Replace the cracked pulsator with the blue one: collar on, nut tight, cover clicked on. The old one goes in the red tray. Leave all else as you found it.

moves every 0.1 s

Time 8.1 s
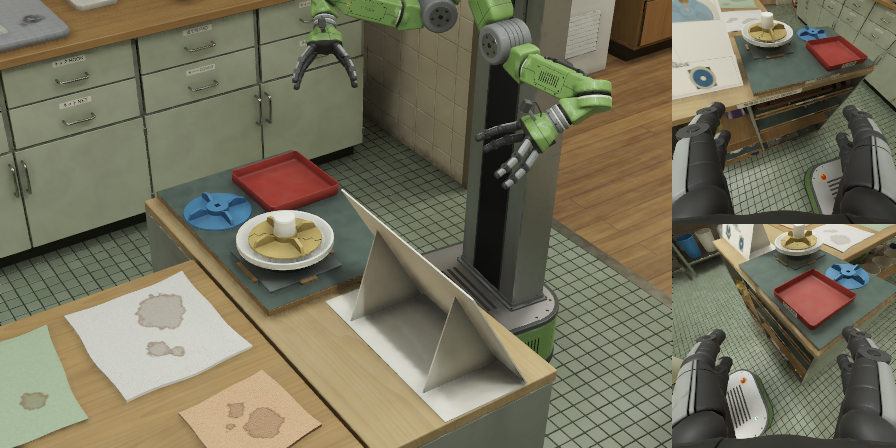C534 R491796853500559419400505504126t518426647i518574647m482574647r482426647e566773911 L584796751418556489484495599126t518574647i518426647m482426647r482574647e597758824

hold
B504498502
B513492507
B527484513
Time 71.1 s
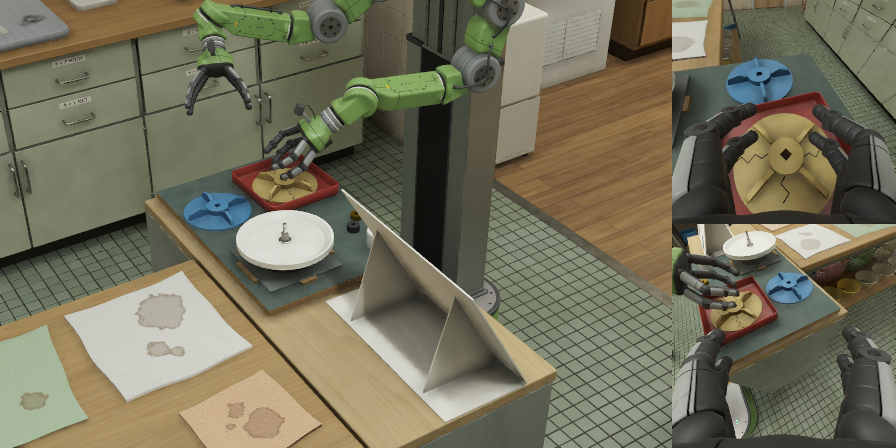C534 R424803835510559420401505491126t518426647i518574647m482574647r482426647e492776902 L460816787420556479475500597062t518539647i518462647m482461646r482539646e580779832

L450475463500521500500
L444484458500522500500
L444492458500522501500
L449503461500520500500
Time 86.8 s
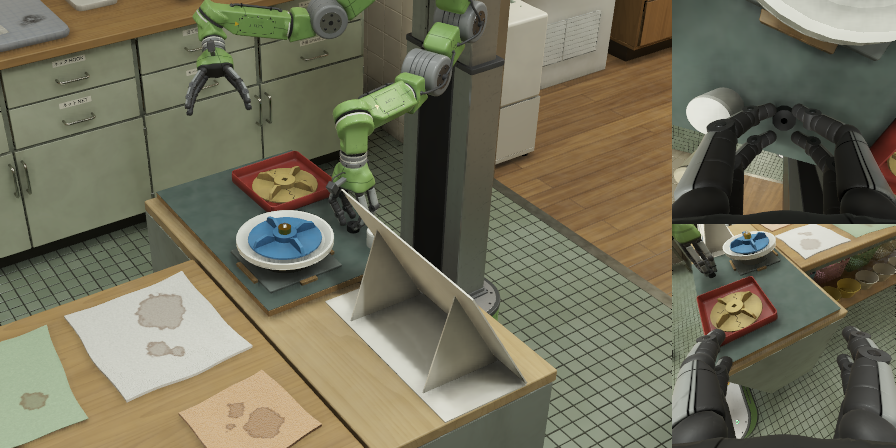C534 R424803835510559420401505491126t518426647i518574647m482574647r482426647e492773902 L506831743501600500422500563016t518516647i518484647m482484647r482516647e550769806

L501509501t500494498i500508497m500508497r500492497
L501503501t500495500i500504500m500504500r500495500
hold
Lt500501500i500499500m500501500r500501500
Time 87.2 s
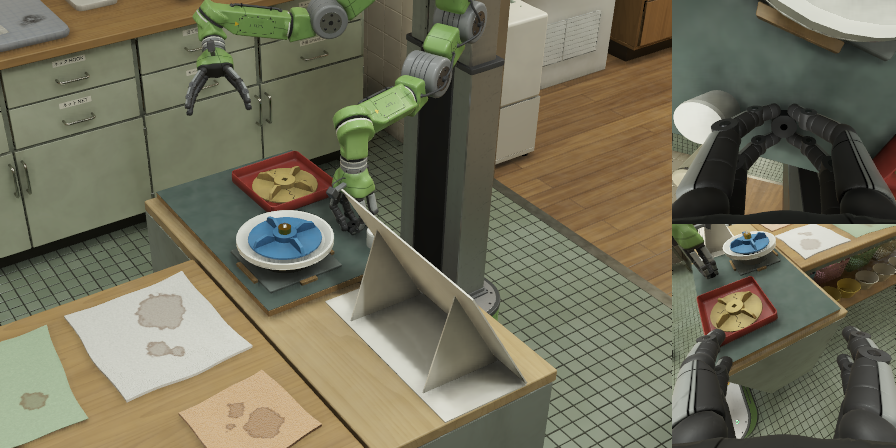C534 R424803835510559420401505491126t518426647i518574647m482574647r482426647e493773902 L506833744500600500422500563007t518511647i518488646m482489646r482511646e551770807

Lt500499498i500503498m500504498r500497498
Lt500499499i500502499m500503498r500498498
L500498500t500497500i500504500m500504499r500495499
L500490500t500497500i500504500m500504499r500496499
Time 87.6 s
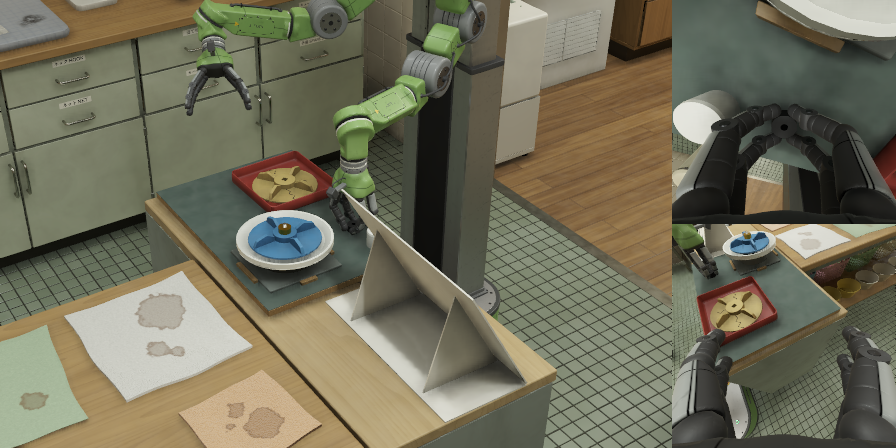C534 R424803835510559420401505491126t518426647i518574647m482574647r482426647e492773902 L506833744500600500422500563006t519511646i518489646m482490646r482510645e551770807

L499479499500498500500
L494465495500495500500e494488492
L486456489500493500500e487484484
L475453480500491500500t500497499r500496499
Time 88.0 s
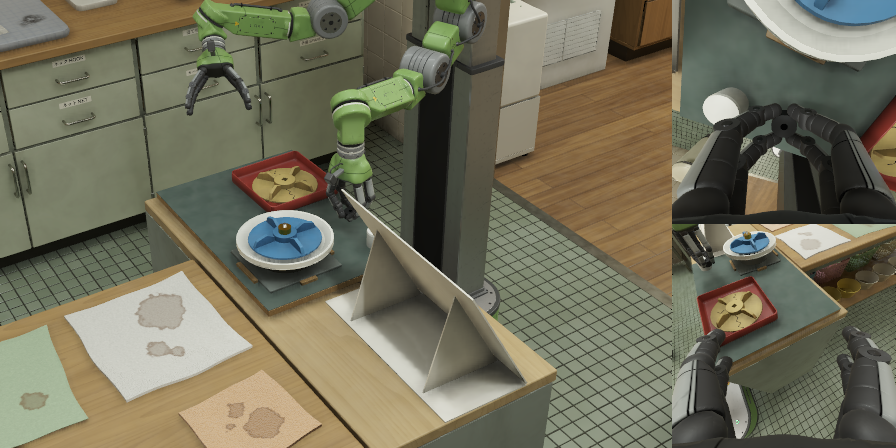C534 R424803835510559420401505491126t518426647i518574647m482574647r482426647e493773902 L504821741500600500419500558005t519511646i518489646m482491646r482510646e548766804

L467456474500489500500i500504498m500505498
L460463469500488500500r500495498
L457468466500487501500
L454476465500487501500t500497498i500505498m500505498
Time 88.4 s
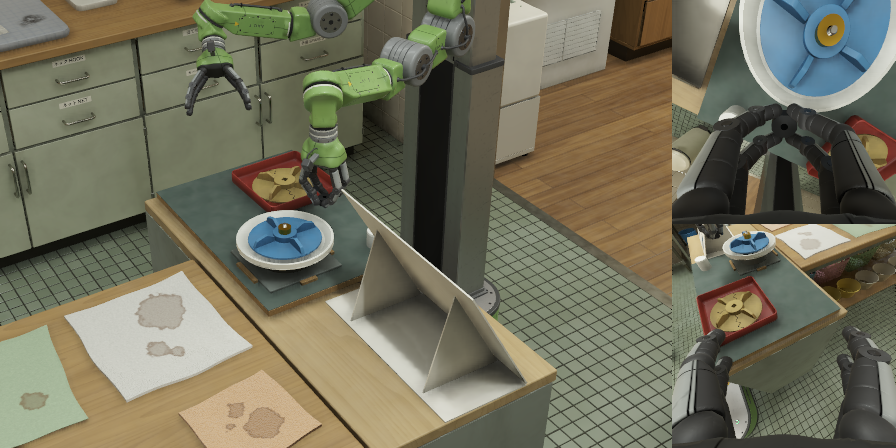C534 R424803835510559420401505491126t518426647i518574647m482574647r482426647e493773902 L488806729501600500410500544004t519510646i518490646m482491646r482509646e535753789

L454483465499489501500r500495498
Re499499500 L459494468499491501500e465479466
Re499498500 L467504474499493501500e472487473
L481514485499495501500
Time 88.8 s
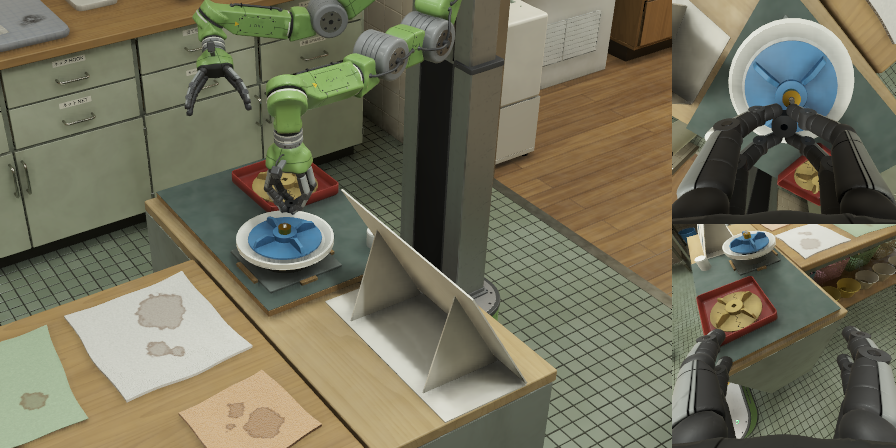C534 R424804835510559420401505491126t518426647i518574647m482574647r482426647e493772902 L471803716501600501405500531004t519510645i518490646m482491646r482509645e521743774

L492517494
L500513500
hold
L501500501
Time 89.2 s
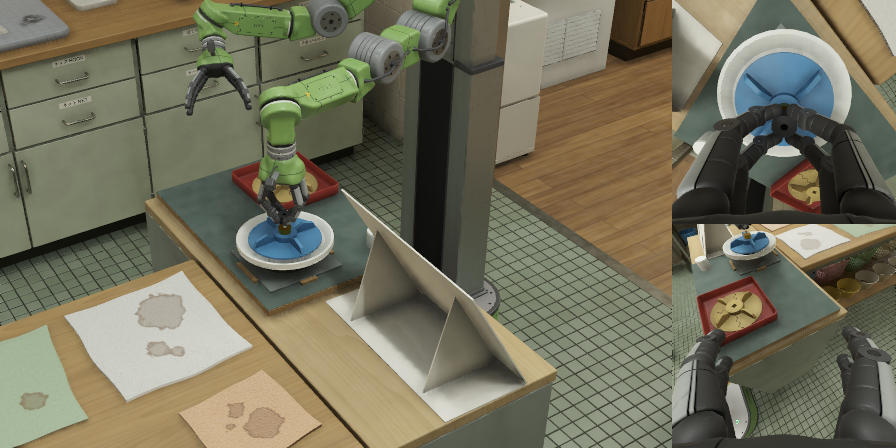C534 R424803835510559420401505491126t518426647i518574647m482574647r482426647e493772902 L469807714500600501404500529004t519510645i518490646m482491646r482509645e519744773

hold
hold
L500502501
L500505501
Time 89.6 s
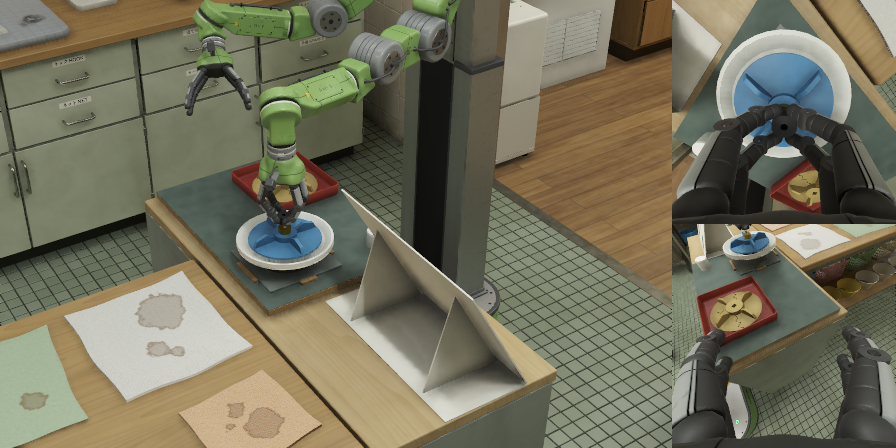C534 R424803835510559420401505491126t518426647i518574647m482574647r482426647e493772902 L469808714500600500404500529004t519510645i518490646m482491646r482509645e519744773

L501506501
L501506501
hold
hold
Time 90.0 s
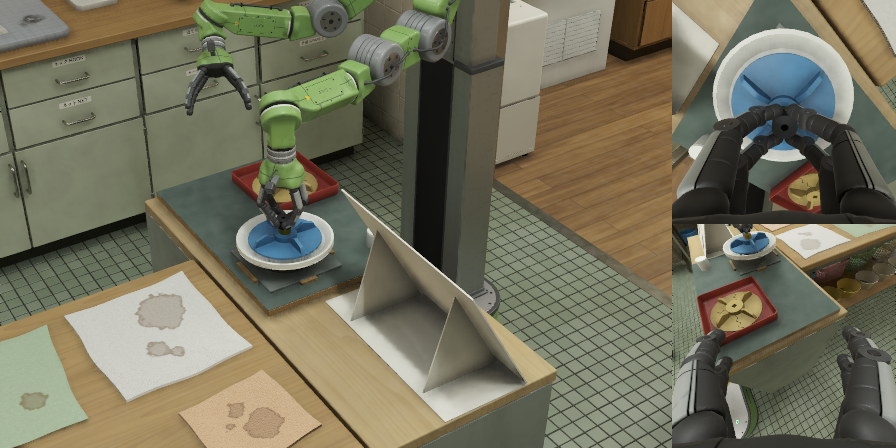C534 R424803835510559420401505491126t518426647i518574647m482574647r482426647e493772902 L469810714500600500404500529003t519510645i518491645m482492645r482509645e519745773

hold
L501499502
L502496502
hold
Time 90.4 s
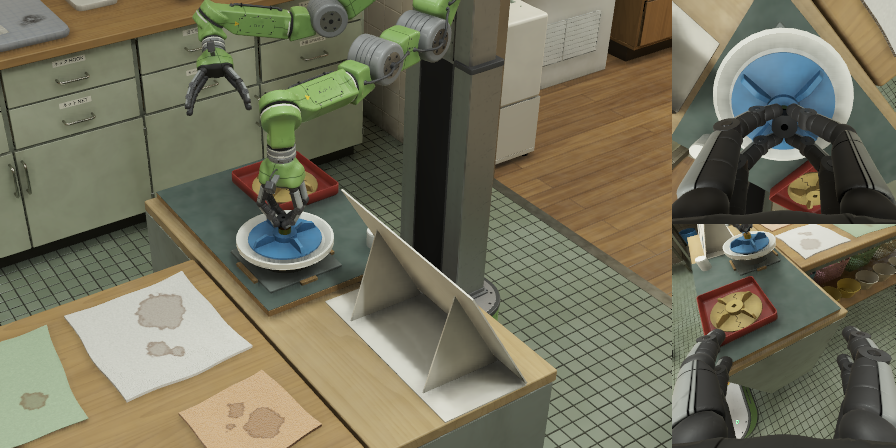C534 R424803835510559420401505491126t518426647i518574647m482574647r482426647e493772902 L469809714500600500404500529003t519510645i518490645m482492645r482509645e519745773

hold
hold
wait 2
L501498502
hold
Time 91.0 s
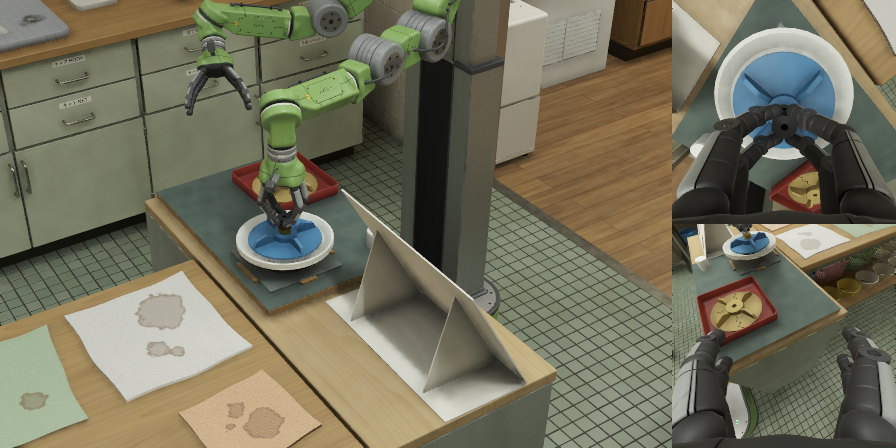C534 R424803835510559420401505491126t518426647i518574647m482574647r482426647e493772902 L469809714500600500404500529003t519510645i518490645m482492645r482509645e519745773

hold
hold
L501500501
L501502501
L501503501
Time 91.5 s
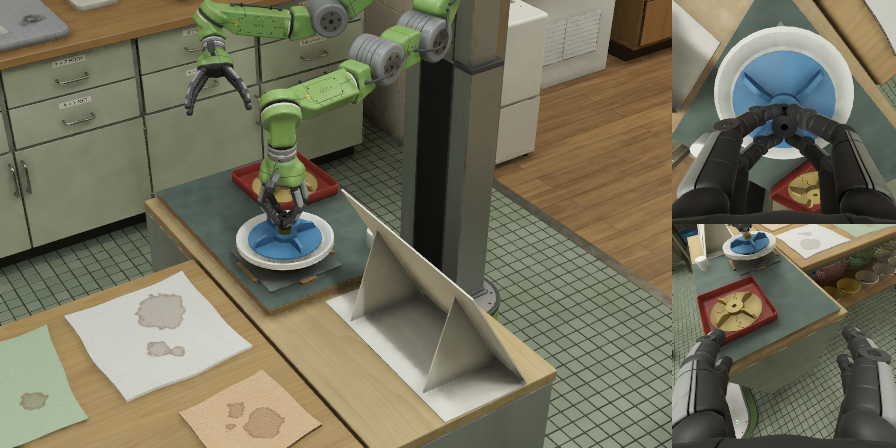C534 R424803835510559420401505491126t518426647i518574647m482574647r482426647e493772902 L469809715500600500404500529003t519510645i518490645m482492645r482509645e520745773

L501503501
L501502501
hold
hold
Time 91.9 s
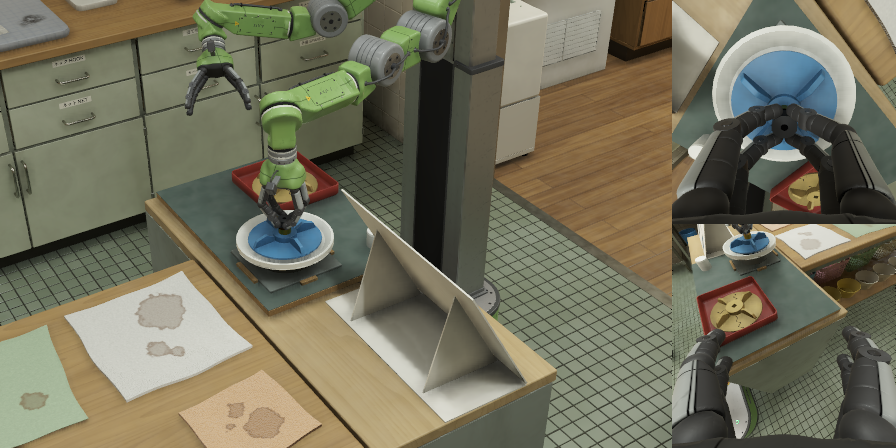C534 R424803835510559420401505491126t518426647i518574647m482574647r482426647e493772902 L469810715500600500404500529003t519510645i518490645m482492645r482509645e520746773

L500500501500523500500
L500500501499547500500
L501500501499560500500
L501499501500561500500
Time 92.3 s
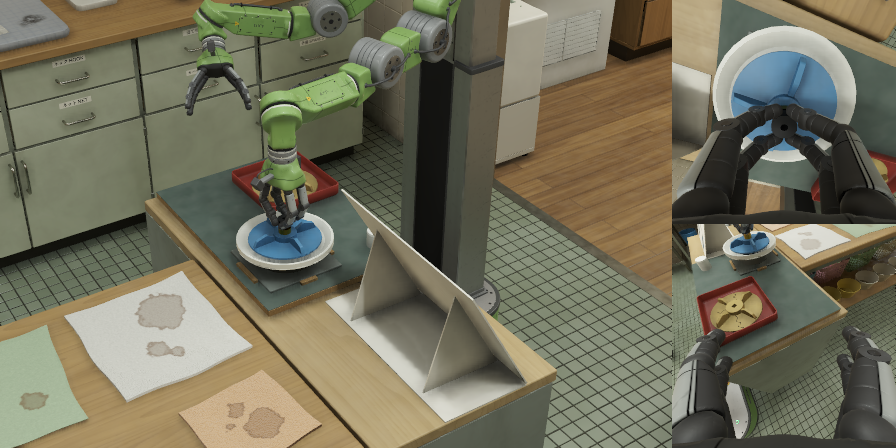C534 R424803835510559420401505491126t518426647i518574647m482574647r482426647e493772902 L469810715500600499432500573003t519509645i518490645m482492645r482509645e520748774

L501500501500561499500
L500499501500561499500
L500499501500560500500
L501499501500560500500
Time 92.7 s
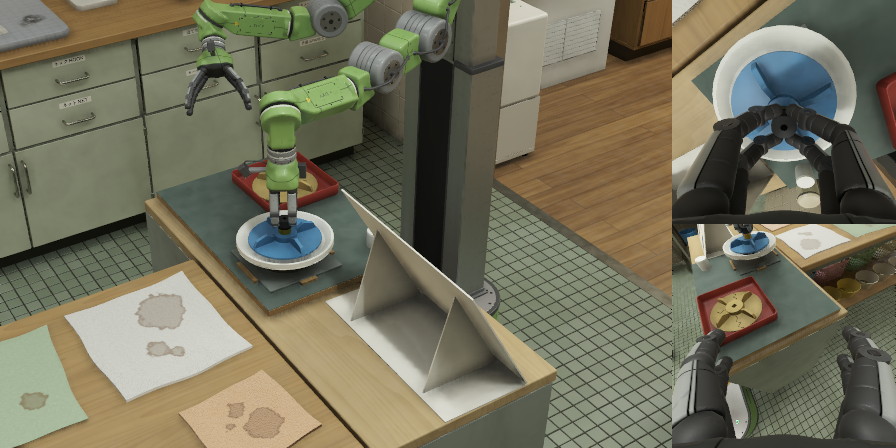C534 R424803835510559420401505491126t518426647i518574647m482574647r482426647e493772902 L469810714500600499510501599003t519509645i518490645m482492645r482509645e519750773

L501499501500561500500
L501499501500561499500
L501499501500561499500
L500499502500560500500
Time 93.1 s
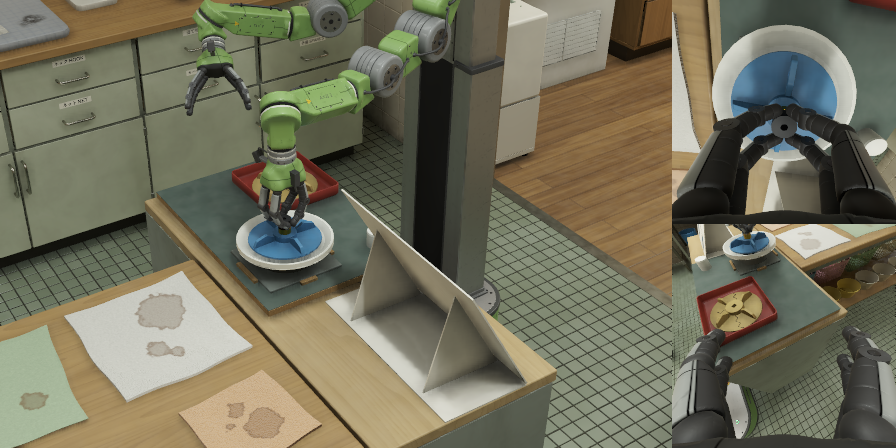C534 R424803835510559420401505491126t518426647i518574647m482574647r482426647e493772902 L469810714500600499582500557003t519509645i518490645m482492645r482509645e519752773

L501499502500560500500
L501499501500561500500
L501499501500561499500
L501499501500561499500
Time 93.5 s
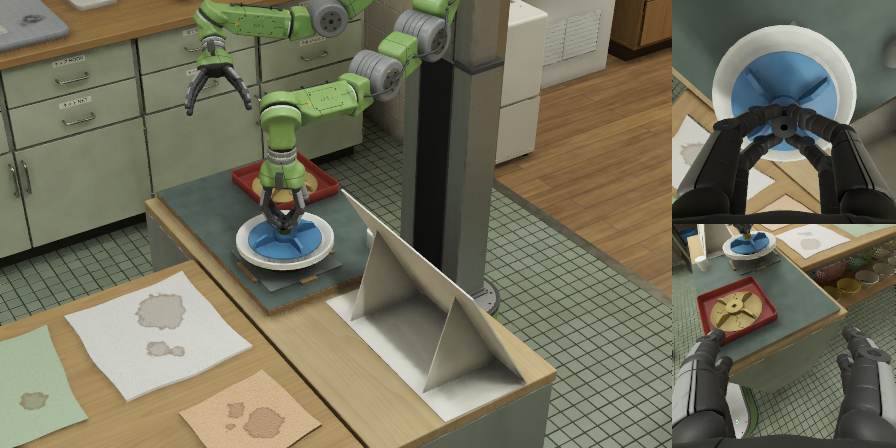C534 R424803835510559420401505491126t518426647i518574647m482574647r482426647e493772902 L469810714500600500597500475003t519509645i518490645m482492645r482509645e519755773

L501499501500561500500
L501499501500561500500
L501499501500560500500
L501499501499560500500
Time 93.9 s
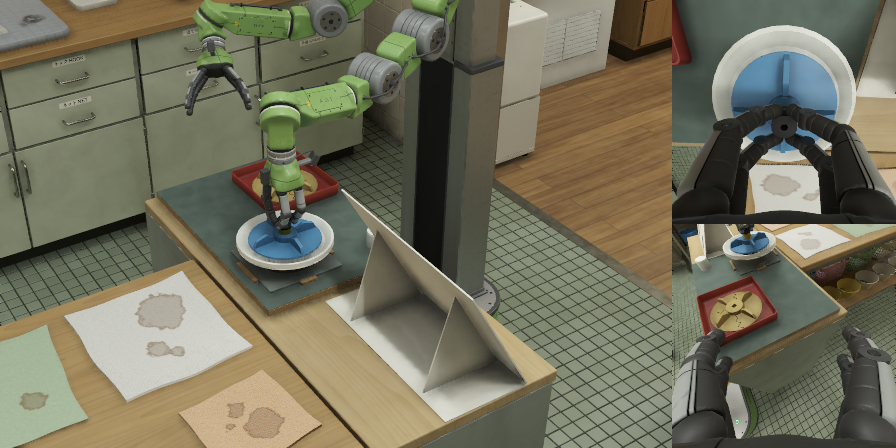C534 R424803835510559420401505491126t518426647i518574647m482574647r482426647e493772902 L469810714500600500545500411003t519509645i518490645m482492645r482509645e519756773

L501499501500561500500
L501499501500561500500
L501499501500561500500
L501499501499561500500
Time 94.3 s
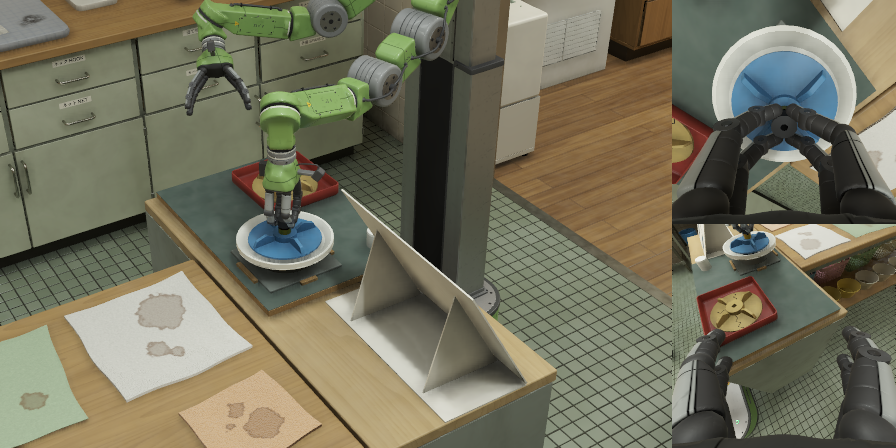C534 R424803835510559420401505491126t518426647i518574647m482574647r482426647e493772902 L469810715500600500462500408003t519509645i518490645m482492645r482509645e519758773

L501499501499561500500t499500500i500502499m500501499r500498499
L501499500500553500500t499504501i500497500m500495500r500504500
L501499500500512500500t499507501i500493501m500492501r500507501
Re498505499 L501499500500467500500t500507501i500493501m500492501r500508501
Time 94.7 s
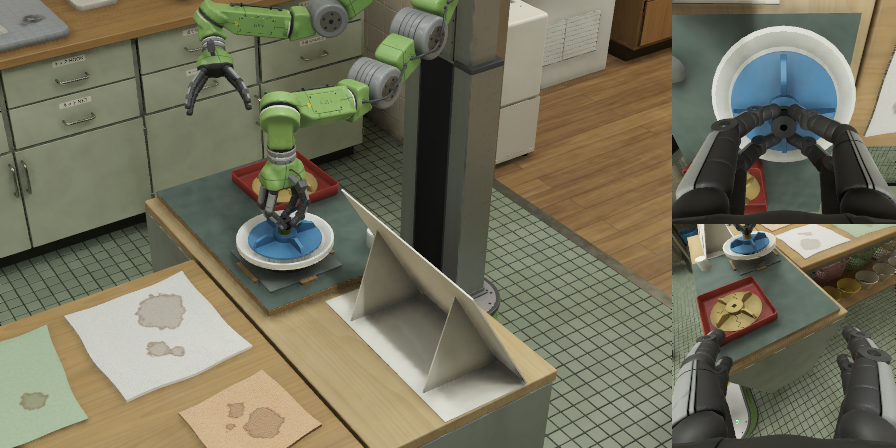C534 R424803835510559420401505491126t518426647i518574647m482574647r482426647e493772902 L469810714500600500416500446010t518513646i518487646m482488645r482512646e519759773

L501499501500442501500m500493502
L501499501500437501500m500497501r500502501
L501499501500437500500
L501499502500437500500i500501500
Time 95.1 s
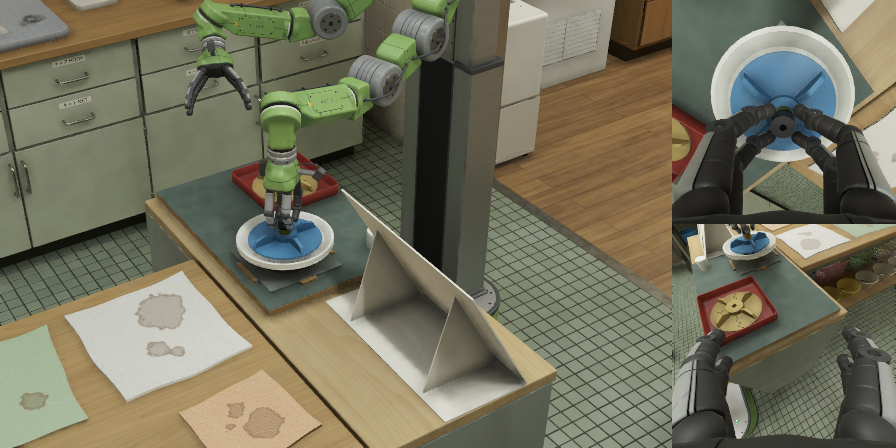C534 R424803835510559420401505491126t518426647i518574647m482574647r482426647e493773902 L469810714500600500485500401019t519517646i518483646m482482647r482517647e519757773

L500499502500437500500i500501500
L500499501500437501500
L501499501500437500500
L501499501500437500500
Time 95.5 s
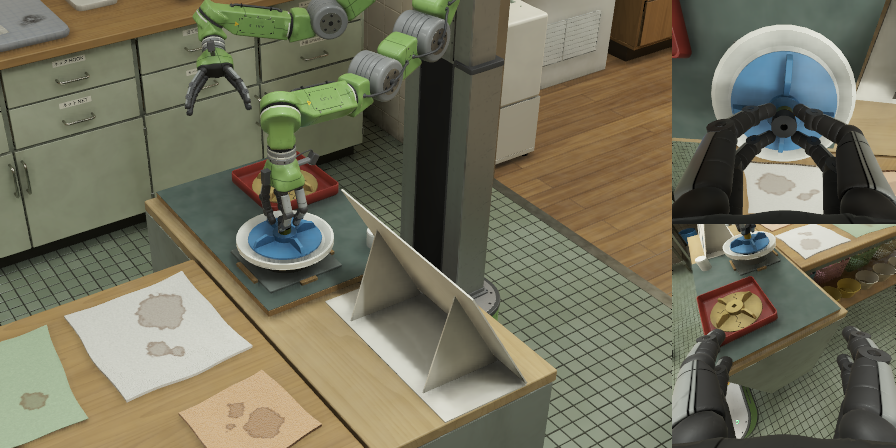C534 R424803835510559420401505491126t518426647i518574647m482574647r482426647e493773902 L469811714500600500567500426018t519517646i518483646m482482647r482517647e519754773

L501499501500437500500
L501499501500437501500
L501499501500437501500
L501499501500437501500
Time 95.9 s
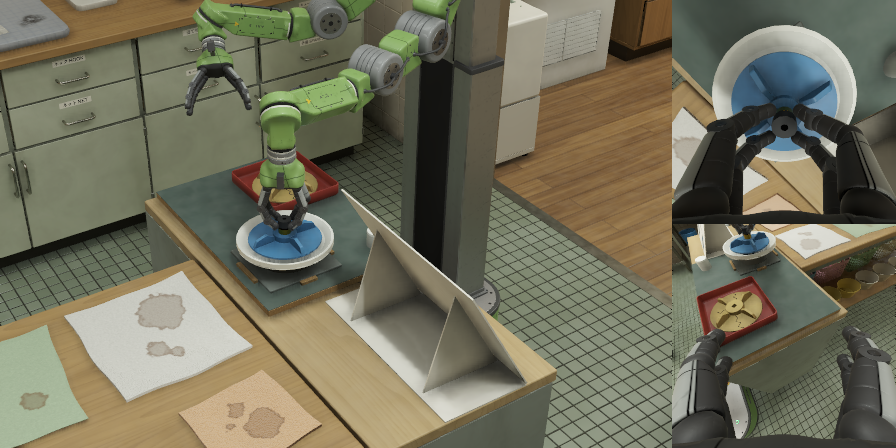C534 R424803835510559420401505491126t518426647i518574647m482574647r482426647e493773902 L469811715500600500600500505018t519517646i518483646m482482647r482517647e519751773

L501499501500437500500
L501499501500437500500
L500498501500436500500
L501498501500437500500
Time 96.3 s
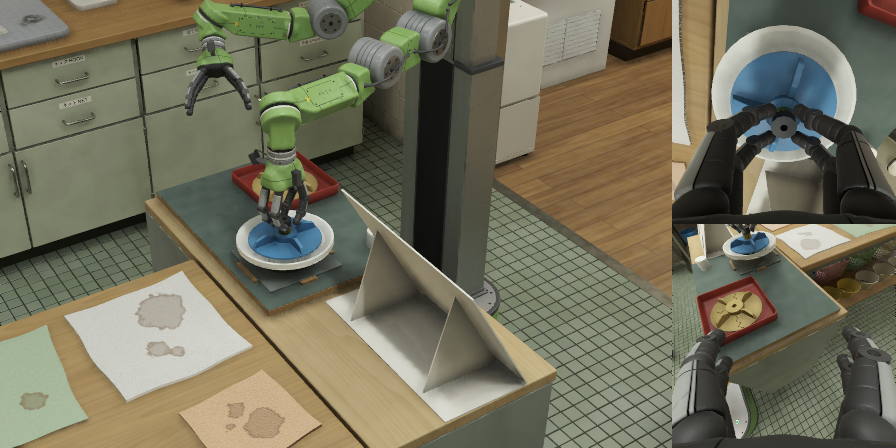C534 R424803835510559420401505491126t518426647i518574647m482574647r482426647e493773902 L469811714500600500567500574018t519517646i518483646m482482647r482517647e519746773

L501499501500437501500
L501499501499437501500
L501499501500437500500
L500499501500437500500
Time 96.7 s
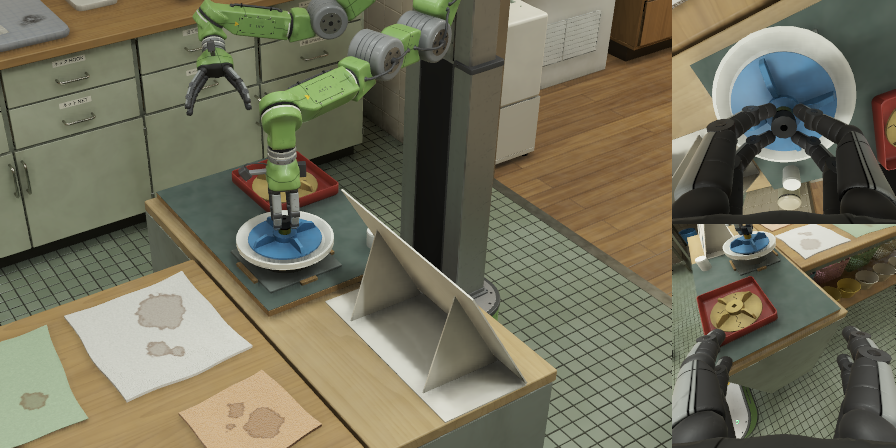C534 R424803835510559420401505491126t518426647i518574647m482574647r482426647e493773902 L469811715500600500473500596018t519517646i518483646m482482647r482517647e519741773

L501499500500437500500
L501499501500437500500t500498500i500502500m500503499r500496499
L501498501499437500500t500496500i500505500m500506499r500494499
L501499502499441500500t500496500m500505500r500494500
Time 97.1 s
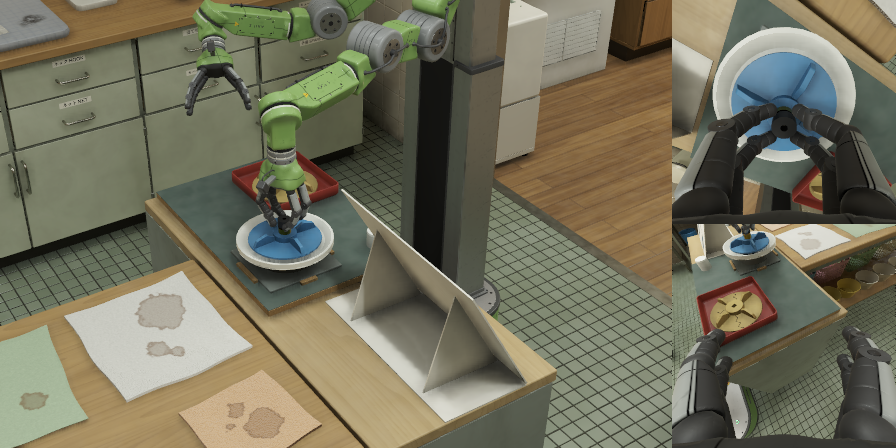C534 R424803835510559420401505491126t518426647i518574647m482574647r482426647e493773902 L469810714500600500408500540014t519515646i518485646m482485646r482514646e519737773

L501500502500462500500t500496500i500505500m500504500r500499500
L500499501500484501500t499500500i500501500m500501500r500499500
Lt500497499i500505498m500505498r500495498
L501499501t500498499i500504498m500504498r500495498
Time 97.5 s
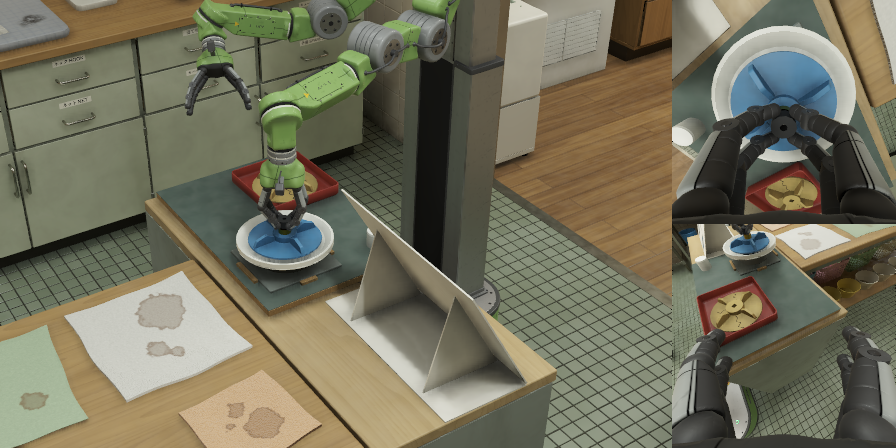C534 R424803835510559420401505491126t518426647i518574647m482574647r482426647e493773902 L469811714500600500400500506008t518513646i518489646m482488646r482511646e519738773

Lt500497499i500505498m500505498r500495498
Re499499500 L501498501500505500500e499505499
L500498501500525500500
L501499501500548500500
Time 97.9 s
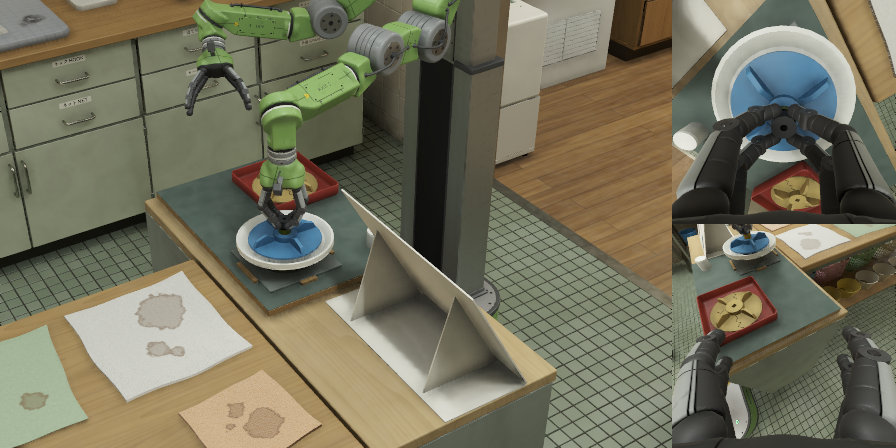C534 R424803835510559420401505491126t518426647i518574647m482574647r482426647e493773902 L469811714500600500401500512006t518511646i518489646m482489646r482510646e519739773

L501499501500560500500
L501499501499563500500t500498499i500505498m500504498r500495498
L500499501499563500500t500497499i500506498m500505498r500494498
L500498501500564500500
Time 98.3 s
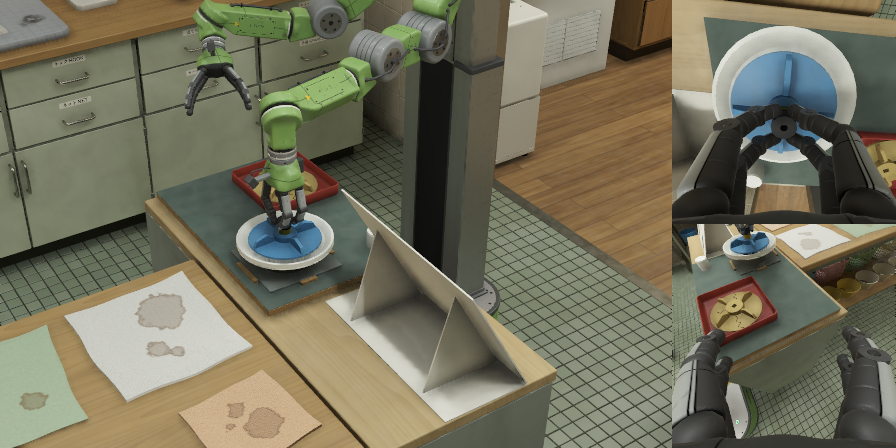C534 R424803835510559420401505491126t518426647i518574647m482574647r482426647e493773902 L469811714500600499451500587005t518511646i518490646m482490645r482510646e520743774

L500498501500563499500
L501499501500563500500r500494498
L501499501500563500500
L501499501500564500500
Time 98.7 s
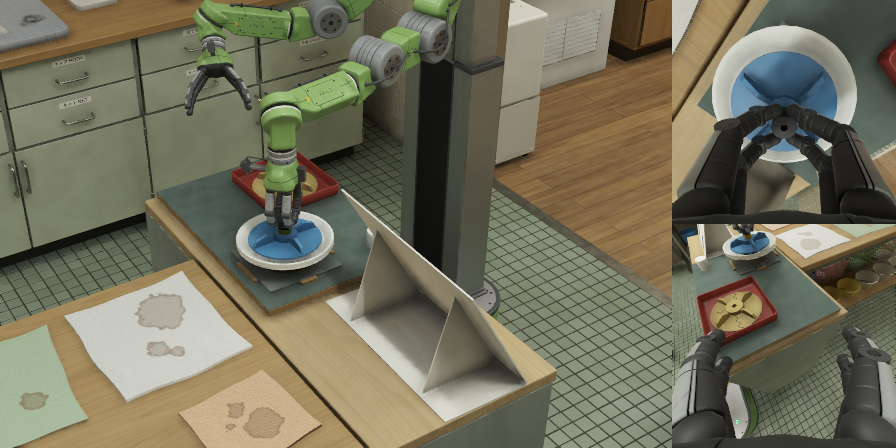C534 R424803835510559420401505491126t518426647i518574647m482574647r482426647e493773902 L469811714500600500537500593004t519510646i518490646m482490645r482510646e520746773

L500499501500564500500
L501499501500563500500
L501499501500563500500
L501499501500563499500
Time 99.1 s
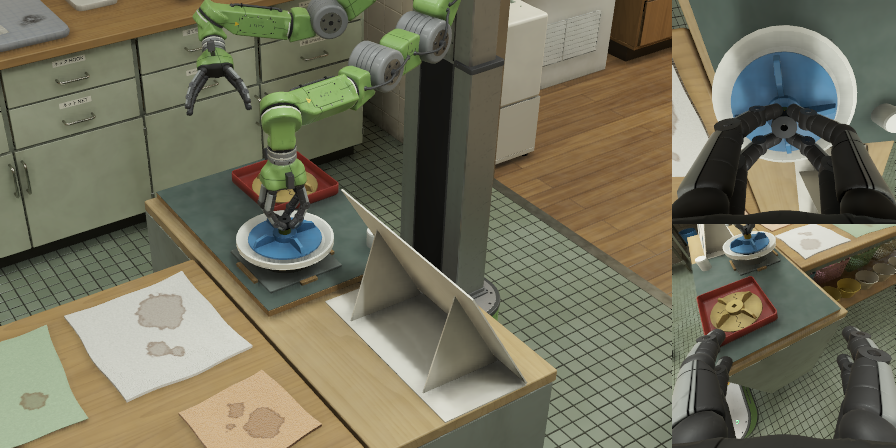C534 R424803835510559420401505491126t518426647i518574647m482574647r482426647e493773902 L469811714500600500596500529004t519510646i518490646m482490645r482510646e520750773

L500498501500563499500
L501499501500563500500
L501499501500563500500
L501499501500563500500
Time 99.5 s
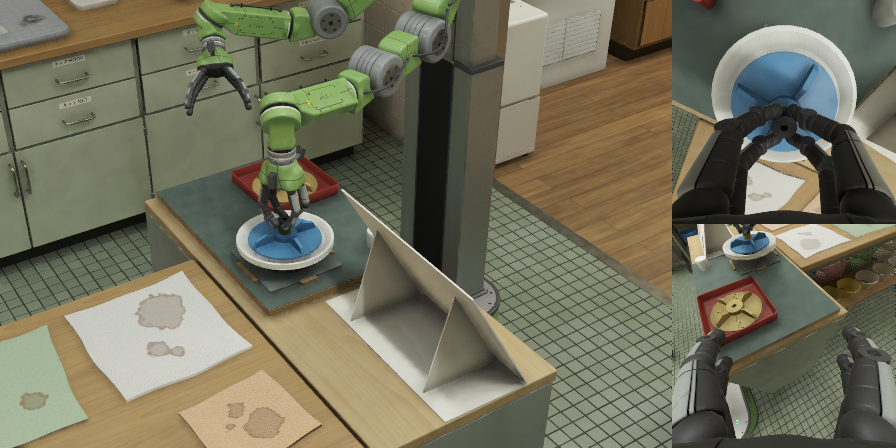C534 R424803835510559420401505491126t518426647i518574647m482574647r482426647e493773902 L469811714500600500589500454004t519510646i518490646m482491645r482510646e519752773

L501499501500564500500
L501499501500563500500
L501499501499563500500
L500499501500563500500
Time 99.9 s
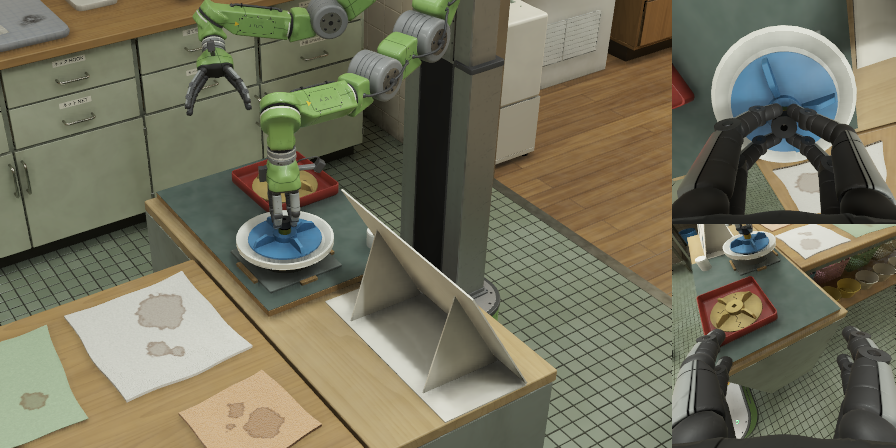C534 R424803835510559420401505491126t518426647i518574647m482574647r482426647e493773902 L469811714500600500509500400004t519510646i518490646m482491645r482510646e519755773

L500499501500564500500
L501499500500563500500
L501499501500563500500t500500499i500502498m500501499r500497498
L500499501500555500500t500504501i500497500m500496501r500503500
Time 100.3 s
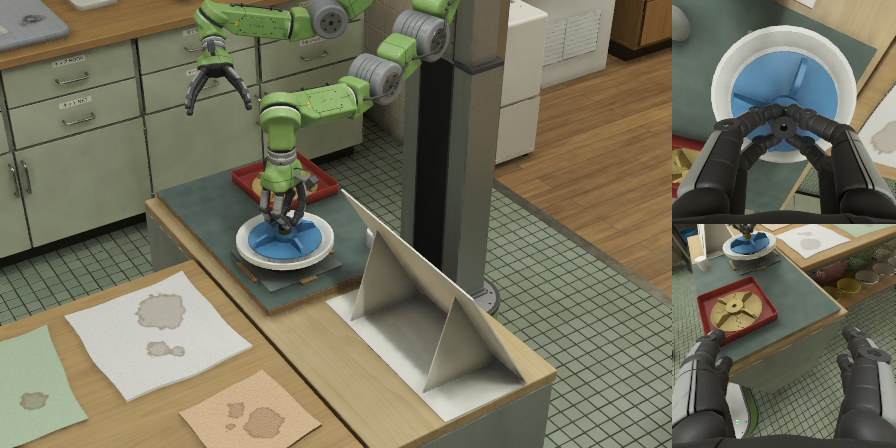C534 R424803835510559420401505491126t518426647i518574647m482574647r482426647e493773902 L469811714500600500428500431004t519510645i518490646m482490645r482510646e519757773

L500499501500514500500t500507501i500493500m500493501r500507500
L501499501500468500500i500494501m500493502r500507501
L502499501500442500500i500495501m500494502
L501499501499437501500i500498500m500497500
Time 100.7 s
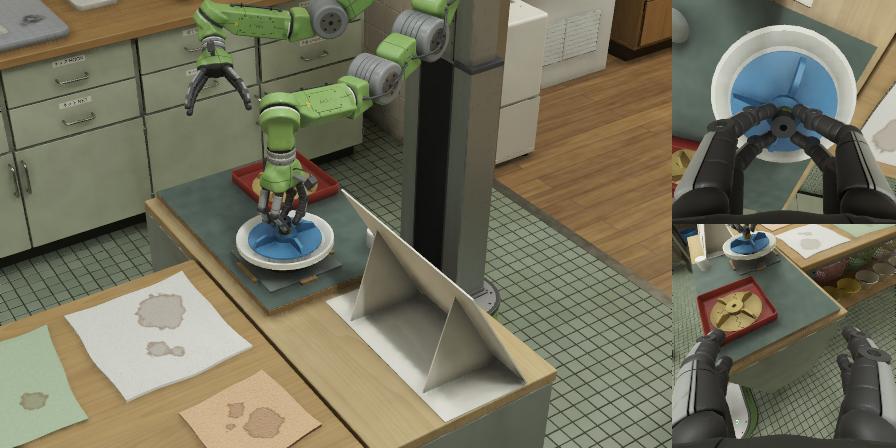C534 R424803835510559420401505491126t518426647i518574647m482574647r482426647e493773902 L469811714500600500444500417017t519517646i518483646m482483647r482516646e519756773

L501499501499437500500m500499500
L501499502500437500500m500501499
L501498501500437500500m500501500
L501499501500437501500
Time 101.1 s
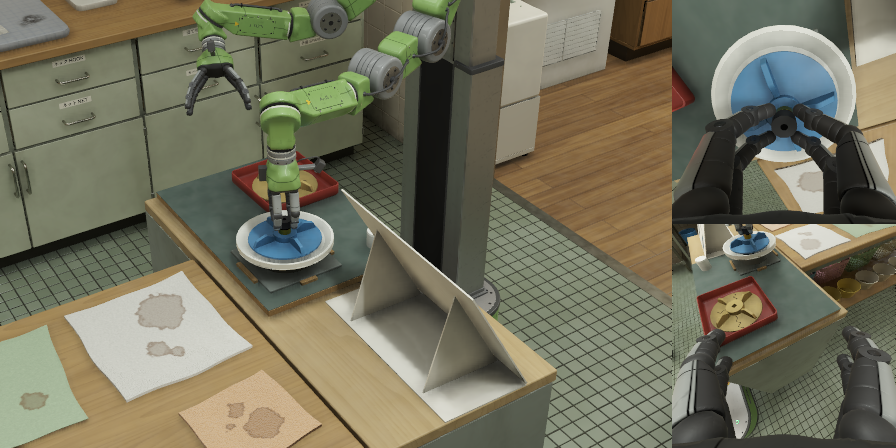C534 R424803835510559420401505491126t518426647i518574647m482574647r482426647e493773902 L469811714500600499528499404018t519517646i518483646m482483647r482517647e519753773

L501500501500437501500
L501499501500437500500
L501498501500437500500
L500498501500437501500
